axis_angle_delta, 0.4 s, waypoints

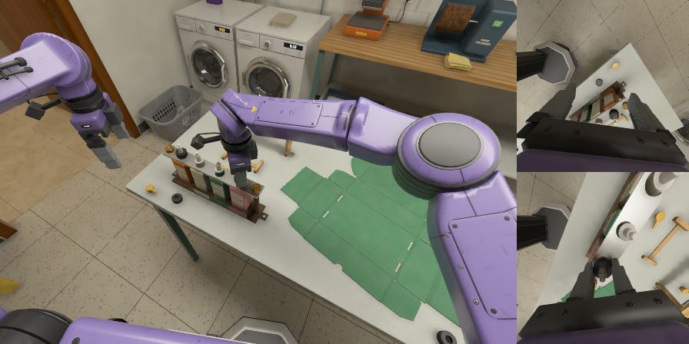R 487 110 162, 0 0 -100, 94 34 0, 32. L 465 402 256, 0 0 -100, 95 31 0, 93. Base. Camera 125 10 648, 62 8 -78, 13 -99 0

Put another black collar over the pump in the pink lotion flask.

right position: 0.0 0.0 -0.1; rotation: 0.00 0.01 -1.00 61.1; gripper: 2.2
left position: 0.0 0.0 0.0
base: 0.0 0.0 0.0
